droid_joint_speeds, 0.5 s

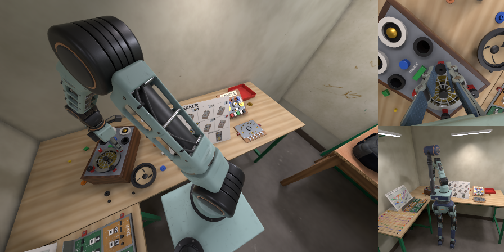R joints -35 38 4 97 -4 45 97, 439 319 956, 0 0 -100, -84 -55 0, 23. Torso joints 419. Base. Head -24 52. Camera -12 104 1549, 56 -25 -79, -41 -91 0

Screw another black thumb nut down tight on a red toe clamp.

[-0.40, 0.03, -0.52, -0.02, 0.43, 0.03, 1.70, 0.90, 0.000, 0.000, 0.000, 0.000, 0.00, 0.00]
